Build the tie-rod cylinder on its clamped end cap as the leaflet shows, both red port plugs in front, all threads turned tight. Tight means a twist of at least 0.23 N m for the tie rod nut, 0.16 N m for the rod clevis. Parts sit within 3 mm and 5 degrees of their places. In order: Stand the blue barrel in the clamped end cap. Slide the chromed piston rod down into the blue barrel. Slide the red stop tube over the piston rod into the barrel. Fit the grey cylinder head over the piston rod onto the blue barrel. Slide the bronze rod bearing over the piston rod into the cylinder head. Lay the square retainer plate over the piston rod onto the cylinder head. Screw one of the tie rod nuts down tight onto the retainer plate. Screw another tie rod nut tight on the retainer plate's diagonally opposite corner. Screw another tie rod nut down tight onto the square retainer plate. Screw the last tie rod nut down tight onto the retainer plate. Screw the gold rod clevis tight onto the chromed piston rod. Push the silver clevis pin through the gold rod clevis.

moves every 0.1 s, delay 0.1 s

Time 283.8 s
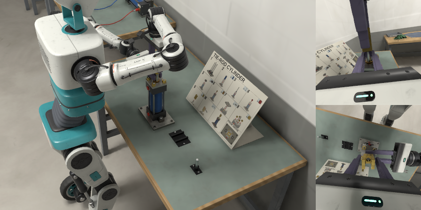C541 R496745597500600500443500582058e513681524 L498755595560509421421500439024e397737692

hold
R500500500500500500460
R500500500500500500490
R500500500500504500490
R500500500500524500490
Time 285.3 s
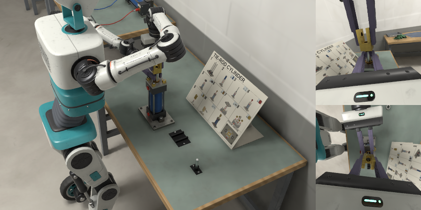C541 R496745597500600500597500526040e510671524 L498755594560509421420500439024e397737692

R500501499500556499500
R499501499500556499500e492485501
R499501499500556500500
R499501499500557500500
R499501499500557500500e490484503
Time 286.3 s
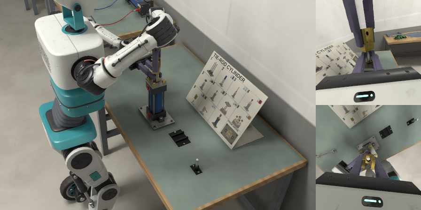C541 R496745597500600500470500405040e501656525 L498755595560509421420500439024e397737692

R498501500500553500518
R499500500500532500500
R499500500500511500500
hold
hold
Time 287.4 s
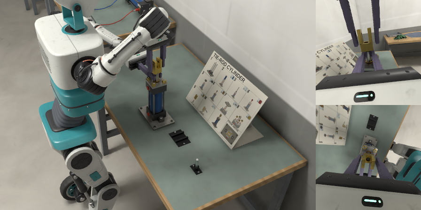C541 R496745597500600500420500440058e495650527 L498755595560509421420500439024e397737692

R500501500500444500500
R500501500500444500500
R500500500500444500500e511514496
R501500500500444500500
R500500500500444500500
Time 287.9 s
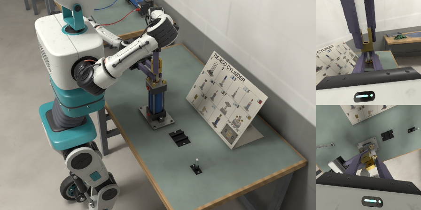C541 R496745597501600500507500400058e502658525 L498755595560509421421500439024e397737692

R500501500500444500500
R500501500499443500500e508513499
R500500500499443500500
R500500501500444501500
R500500501500444501500e506512499
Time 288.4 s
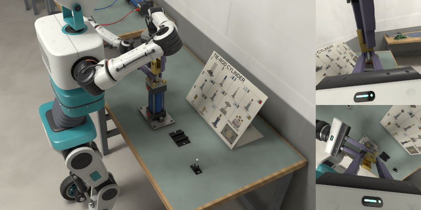C541 R496745597501600500591499459058e507666524 L498755595560509421421500439024e397737692

R500500500500444500500
R500500500500444500500
R500501500499443500500
R501500500499443500500e504510502
R500500500500444500500
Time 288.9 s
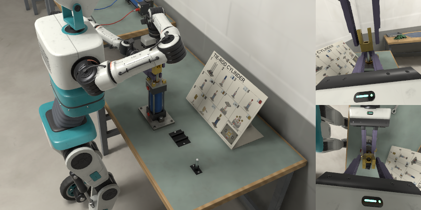C541 R496745597501600500580500560058e510673524 L498755595560509421421500439024e397737692

R500500500500444500500
R500501500499443500500e503509502
R500501501499444500500
R500500501500444501500
R500500500500447501460
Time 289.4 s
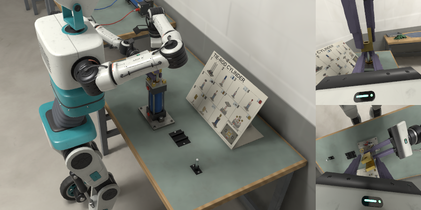C541 R496745597501600500486500599058e512679524 L498755595560509421421500439024e397737692

R501500500500467500460
R500500500499489499460
hold
R500500500500500500463
hold
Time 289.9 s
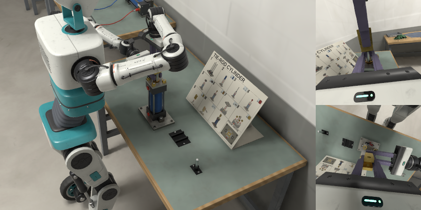C541 R496745597501600500440501580032e513682525 L498755595560509421421500439024e397737692

R500500500500504500500e499496500
R500500500500524500500e498493500
R500500500500545500500
R500500500500555500500
R500500500500556500500e496488500
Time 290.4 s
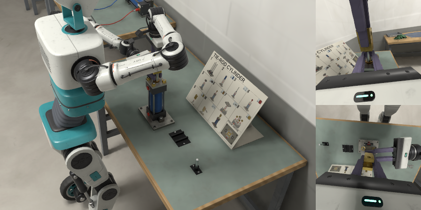C541 R496745597500600500471500596032e513680524 L498755595560509421421500439024e397737692

R500500500500556500500
R500500499500557500500
R500500499500557500500
R500500499500556500500e495487500
R500500499500556500500
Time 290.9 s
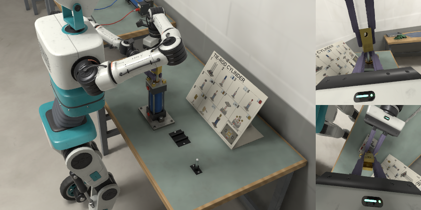C541 R496745597500600500570500571032e511674524 L498755595560509421421500439024e397737692

R500500499500557500500
R500500499500557499500
R500500499500556499500e492485500
R499500499500556499500
R499501499500557499500
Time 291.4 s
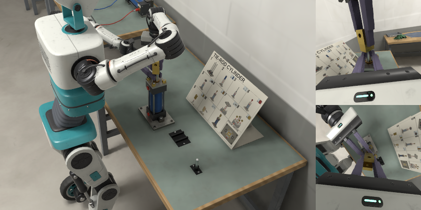C541 R496745597500600500596500473032e508667524 L498755594560509421420500439024e397737692

R499501499500557500500
R499501499500556500500e490483502
R499501499500556499500
R498501499500556499500
R499501499500556500500
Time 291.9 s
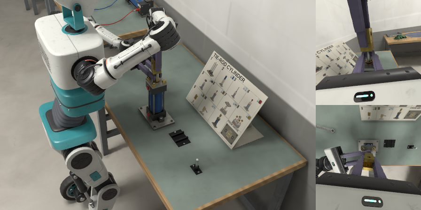C541 R496745597500600500522500403032e503659525 L498755595560509421420500439024e397737691

R499501500500557500500
R499501500499557499500
R498500500500552499526e484482507
R499500500500532500500
R499500500500512500500
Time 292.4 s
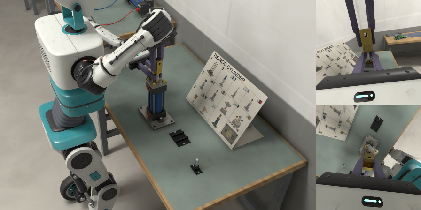C541 R496745597500600500427500432032e497651527 L498755595560509421420500439024e397738691

hold
hold
hold
R500501500499475500500
R500501500499452500500
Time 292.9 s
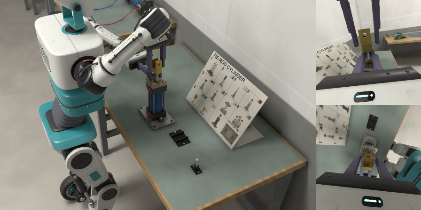C541 R496745597500600500420500440058e495650527 L498755595560509421421500439024e397737691

R501500500500444500500
R501500500500444500500
R500500500500444500500e510514497
R500500501500444500500
R500500500500443500500
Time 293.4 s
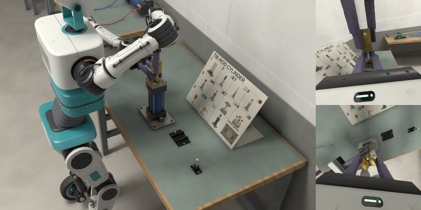C541 R496745597501600500507500400058e502658525 L498755595560509421421500439024e397737692

R500501500500443501500
R500501500500444501500e508513499
R500500501500444500500
R500500501500444500500
R500501500500444500500
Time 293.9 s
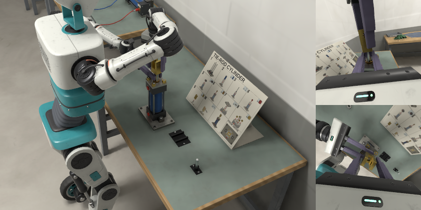C541 R496745597500600500591500458058e507666524 L498755595560509421421500439024e397737691

R501500500500443500500e505511500
R500500500499443500500
R500500500499444500500
R500500500500444500500
R500500500500444501500e503509500
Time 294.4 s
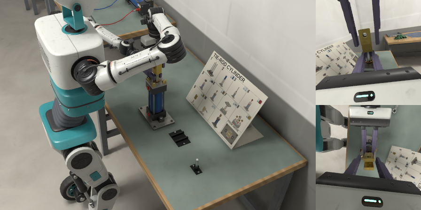C541 R496745597501600499580500560058e510673524 L498755595560509421421500439024e397737691

R500500500499444500500
R500500501500443500500
R500501500500443500500
R501501500499444500500e503508501
R500500500499448500460
